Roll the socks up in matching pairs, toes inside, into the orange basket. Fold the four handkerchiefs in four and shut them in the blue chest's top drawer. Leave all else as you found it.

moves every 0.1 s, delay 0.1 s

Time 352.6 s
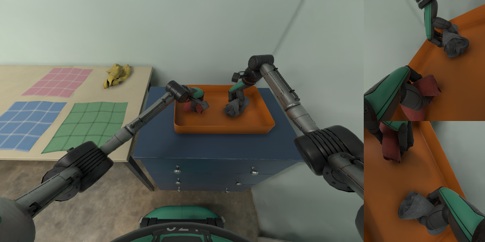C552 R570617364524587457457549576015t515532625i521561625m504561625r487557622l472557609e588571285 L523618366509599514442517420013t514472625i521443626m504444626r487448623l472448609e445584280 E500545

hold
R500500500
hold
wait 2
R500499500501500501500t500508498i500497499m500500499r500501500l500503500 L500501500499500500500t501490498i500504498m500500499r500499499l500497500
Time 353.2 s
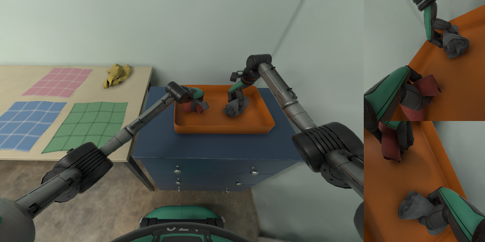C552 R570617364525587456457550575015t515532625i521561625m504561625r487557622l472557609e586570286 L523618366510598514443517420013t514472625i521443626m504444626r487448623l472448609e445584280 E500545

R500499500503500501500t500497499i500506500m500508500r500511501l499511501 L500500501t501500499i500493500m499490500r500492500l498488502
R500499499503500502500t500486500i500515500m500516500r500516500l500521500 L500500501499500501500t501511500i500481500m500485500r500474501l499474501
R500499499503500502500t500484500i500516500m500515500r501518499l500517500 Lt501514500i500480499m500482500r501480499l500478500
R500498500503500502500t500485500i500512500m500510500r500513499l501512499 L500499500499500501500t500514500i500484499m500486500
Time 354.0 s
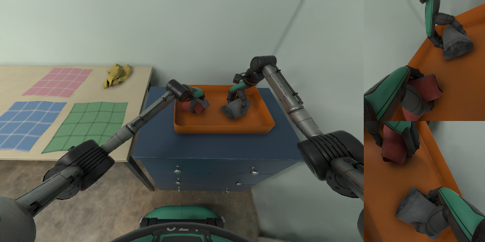C552 R570616364521591464455542579051t515513625i521579625m504580625r487580621l473582609e590572283 L522618367508599512443514419051t515487625i521420625m504421626r488421621l473419609e446583281 E500545

R500500500502500501500 L500499500498500500500
R499500500503500501500 L500499500498500501500
R500499499503500502500 L500499500
R500499499503500502500i501501500 L500499500499501501500
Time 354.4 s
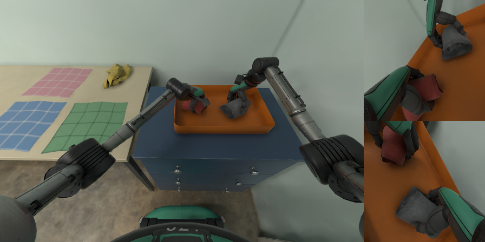C552 R570616364518593467455537581051t515514625i521582625m504580625r487580621l473582609e591574281 L522618366507599509443512419050t515486625i521421626m504421626r488420621l473419609e446582282 E500545

R500499499503500502500t500497500i501504500m500503500r500503500l500503500 Lt500502500i500498500m500498500r500497500l500497500
R500499500503500502500t500491500i500510500m500509500r500509500l500509500 L500499501499500501500t500508500i500492500m500492500r500492500l500492500
R500499500503500501500t500486500i500513500m500514500r500514500l500512498 Lt500513500i500487500m500487500r500487500l500491499
R500499500503500501500t500484500i500517499m500516500r500515500l500513496 L500499500498500501500t500516500i500484500m500484500r500484500l500490498
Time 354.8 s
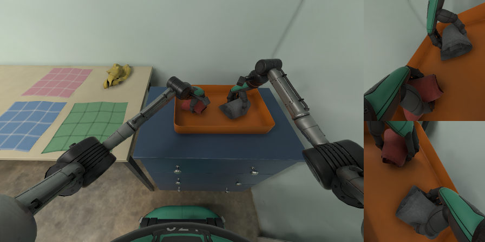C552 R570616364516595472453532582064t515508625i521589625m504586625r487586622l472590609e593575278 L522618367506600508442510419060t515491625i521415626m504415626r488415621l472412609e447581282 E500545

R500500499503500502500t500488500i500515499m500512500r500512500l500509496 L500499500498500501500t500513500i500487500m500487500r500487500l500491497
R501500499503500502500i499511498 L500498500499500501500l500493497
R501500499503500502500 L500499500499500501500l500495498
R500500499503500502500 L500499500498500501500
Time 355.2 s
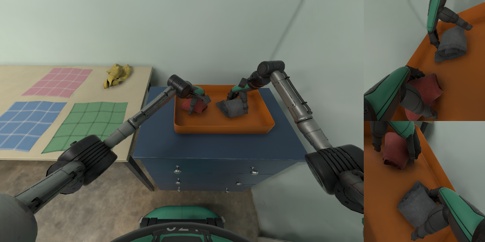C552 R570616364514596476453528584094t515494625i521605624m504600625r487600622l472600605e594577276 L522618367505600506442508419091t515506625i521400626m504401626r487400622l472402606e448581283 E500545

R500499499503500502500i500498501 L500499500498500501500
R500499500503500501500i500495502 L500499500499500501500
R500499499503500501500i501494502 L501499500499500501500
R500499499503500502500 L501499500499500501500
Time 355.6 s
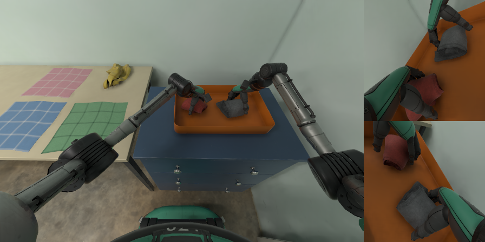C552 R570616364511597480452523585094t515494625i521605625m504601625r487601622l472601604e595578274 L522617367503600504442505419091t515506625i521400626m504400626r487399621l472401605e448580284 E500545

R501499500503500502500i500498500 L500499500499500501500
R501500499503500502500 L499500500498500502500
R500500499503500502500r500499500l500498501
R500499499503500502500t500504501i500498501m500498500r500495500l500496502 L500499500499500501500
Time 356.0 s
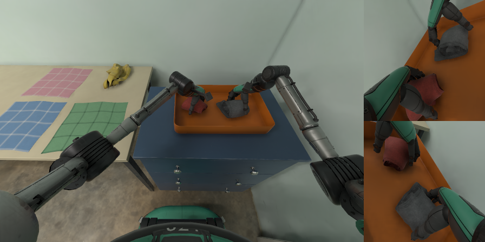C552 R570616364508598485452517586091t515494625i521600625m504600625r487601622l472601604e597579271 L522617366501600501442501419091t515506625i521400626m504400626r487399621l472401605e450579285 E500545

R500497499503500502500t500509502i500496501m501497500l500496502 L500497500499500501500
R500491499504500502500t500509502i500495501 L500490500
R500483500505500502500 L501482500
R500478499505500503500t500502500m500499500r500499500 L501478500
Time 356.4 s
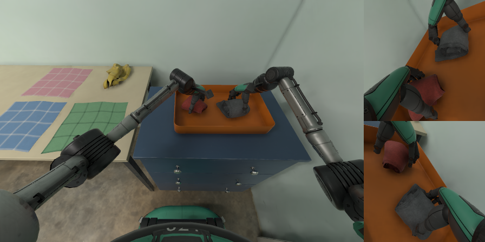C552 R570613364505599490451511587080t515502627i521596627m504598625r487596622l472596606e598580269 L522615367500600500442500419091t515506625i521400626m504400626r487399621l472401605e450578286 E500545

R501477499505500503500t500499500i500501500 L500477500
R501478499506500503500t500490498i500505499m500503500r500505500l500504498 L499477500
R501478499505500503500 L499477500
R503475495503500502500t500493498 L495474498
